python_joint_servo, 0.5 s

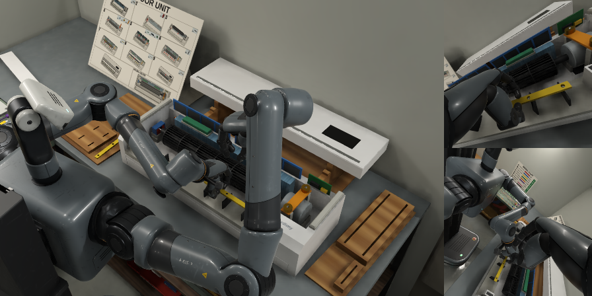R joints -13 93 68 108 152 -109 -35, 309 -343 396, 2 7 -100, 11 99 8, 15, tips 16 31 123, 25 63 125, 6 62 124, -13 40 67. L joints 95 6 -81 104 52 -96 123, 405 -246 115, 5 -11 -99, -100 -7 -4, 2, tips 17 -32 107, 25 -56 110, 6 -45 64, -13 -42 57. Torso joints 551. Base. Camera -378 -718 1165, 62 37 -69, 51 -86 0
right.servo_j([-0.235, 1.623, 1.182, 1.880, 2.655, -1.894, -0.606])
right.gripper.move(0.015)
right.move_thumb(0.016, 0.031, 0.123)
right.move_index(0.025, 0.063, 0.125)
right.move_middle(0.006, 0.062, 0.124)
right.move_ring(-0.013, 0.040, 0.067)
left.servo_j([1.655, 0.110, -1.416, 1.815, 0.909, -1.682, 2.140])
left.gripper.move(0.002)
left.move_thumb(0.017, -0.032, 0.107)
left.move_index(0.025, -0.056, 0.110)
left.move_middle(0.006, -0.045, 0.064)
left.move_ring(-0.013, -0.042, 0.057)
torso.move(0.551)
base.move(0.000, 0.000, 0.000)

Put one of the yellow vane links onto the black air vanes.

right.move_thumb(0.016, 0.030, 0.124)
right.move_index(0.024, 0.063, 0.125)
right.move_middle(0.006, 0.063, 0.124)
left.servo_j([1.645, 0.106, -1.433, 1.810, 0.895, -1.671, 2.145])
left.gripper.move(0.000)
left.move_thumb(0.018, -0.037, 0.105)
left.move_index(0.025, -0.049, 0.106)
left.move_ring(-0.013, -0.041, 0.057)
